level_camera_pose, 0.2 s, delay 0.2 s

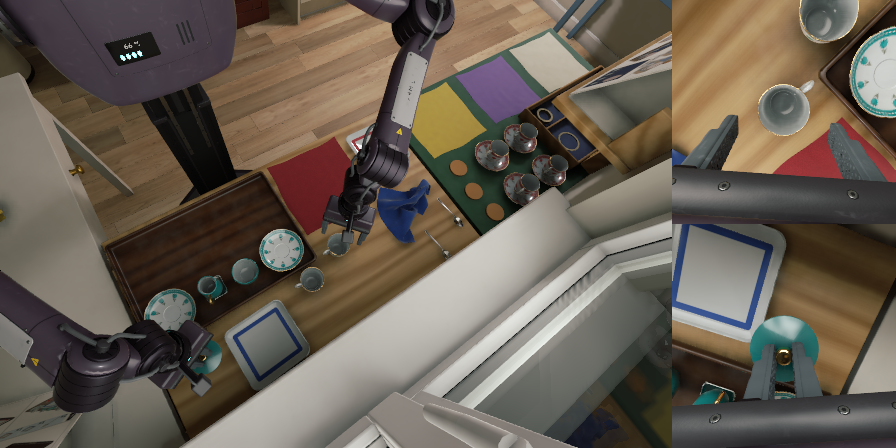R -197 761 -26, 15 98 -10, -53 0 -85, 14. L 106 770 263, -4 98 -17, -96 1 29, 84. Base. Camera 886, 11 93 35, 99 -12 0
R451690244515598490447500415014 L526693316496598483404501529084 B500500500

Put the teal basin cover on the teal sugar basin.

R457687262515598491447500415000
